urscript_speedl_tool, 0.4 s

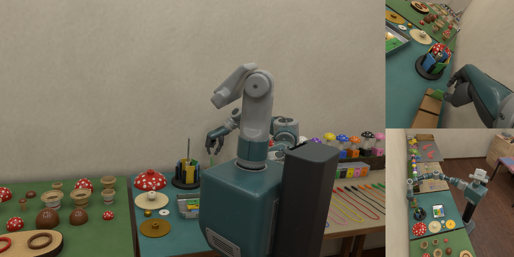R 123 527 1367, -11 99 -3, -98 -11 -14, 6, tips 15 31 124, 16 61 125, 6 44 74, -10 40 66, -21 39 60. Base. Camera 653, 1 29 96, 100 -5 0

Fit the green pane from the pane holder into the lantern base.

speedl(in_tool([-0.005, -0.003, 0.004, 0.00, 0.00, 0.00]), a=5)
rq_move(237)
set_thumb([0.000, 0.000, 0.000])
set_index([0.000, 0.000, 0.000])
set_middle([0.000, 0.000, 0.000])
set_ring([0.000, 0.000, 0.000])
set_little([0.000, 0.000, 0.000])
set_base([0.000, 0.000, 0.000])
